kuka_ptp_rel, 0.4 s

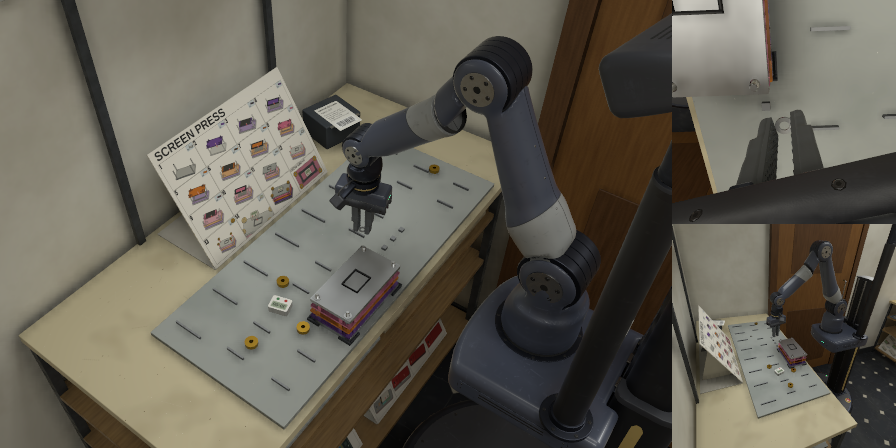R joints 1 35 96 -1 48 -105, 478 -6 118, 0 -1 -100, 97 26 0, 15. Torso joints 556. Base. Camera -94 852 1153, 42 -57 -71, -80 -60 -1

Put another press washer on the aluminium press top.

PTP_REL {A1 -5.36, A2 -2.42, A3 4.77, A4 0.00, A5 -2.32, A6 5.38}
GRIP(13.5)
